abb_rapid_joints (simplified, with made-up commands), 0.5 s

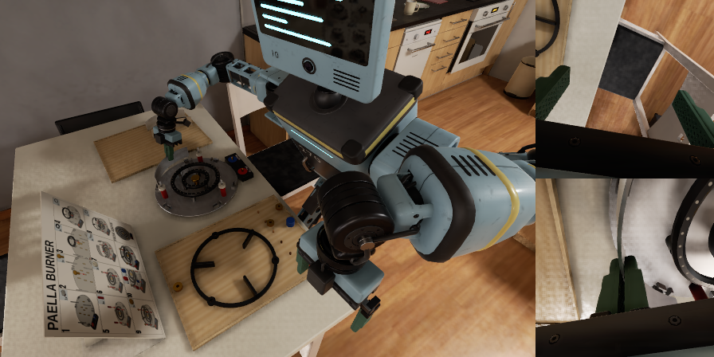R joints 115 91 -94 107 87 -69 0, 435 -518 76, 20 5 -98, -28 96 0, 3. L joints 7 134 37 99 130 -88 32, 465 336 354, 0 0 -100, 0 100 0, 110. Torso joints 355. Base. Camera 666 440 815, -44 -57 -70, -79 62 -1
T_ROB_R: MoveAbsJ [114.7,91.4,-93.8,107.5,87.0,-68.7,0.2], v10, fine, tool0;
T_ROB_R: g_MoveTo 2.6;
T_ROB_L: MoveAbsJ [7.4,134.1,36.7,99.4,130.0,-88.4,32.0], v10, fine, tool0;
T_ROB_L: g_MoveTo 110.0;
Set_torso [355.1];
Set_base [0.0,0.0,0.0];

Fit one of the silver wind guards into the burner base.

T_ROB_R: MoveAbsJ [114.1,91.4,-94.2,107.3,86.8,-67.6,2.0], v10, fine, tool0;
T_ROB_R: g_MoveTo 0.3;
Set_base [-0.1,0.0,0.0];
